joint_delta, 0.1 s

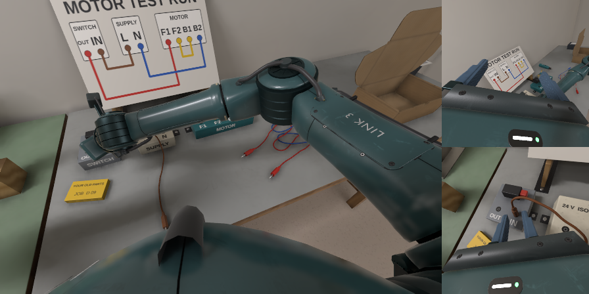R joints 88 -11 -105 77 -135 46 69, 496 246 70, 55 52 -66, 68 -73 0, 27. L joints 52 52 22 139 -97 88 2, 354 257 460, 87 -49 -7, -47 -77 -43, 110. Torso joints 374. Base. Head -9 49. Camera 107 -11 449, 65 -10 -75, -15 -99 0

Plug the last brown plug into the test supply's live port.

R534545527585593546487500 L503502498498501500501500 T499 B500500500
